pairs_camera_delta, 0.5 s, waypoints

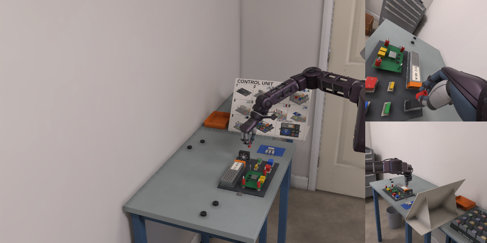R 311 99 1884, 6 91 41, -86 25 -44, 6, tips 13 29 104, 20 46 105, 5 47 105, -9 35 47, -18 34 43. Base. Camera 992, -5 -91 -41

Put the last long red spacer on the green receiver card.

position x=-8 y=+23 z=-79 rotation rx=-0.3 ry=-14.7 rz=-1.1 grip=-6 thumb thumb_x=+0 thumb_y=+9 thumb_z=-3 index index_x=-1 index_y=-5 index_z=-2 middle middle_x=+0 middle_y=-4 middle_z=-2 ring ring_x=+0 ring_y=+0 ring_z=+0 little little_x=+0 little_y=+0 little_z=+0 | base forward=+0 left=+0 turn_left=+0.0
